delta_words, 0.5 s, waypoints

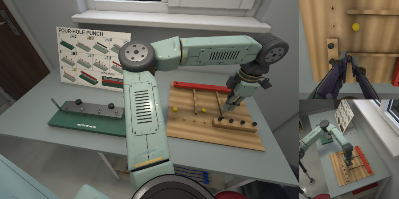R 328 415 355, 0 100 0, 16 0 99, 10. Base. Camera 504, 0 73 69, 100 0 0

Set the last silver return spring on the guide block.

R left 188 up 39 away 6 tipaway 0 close 3 B500500500
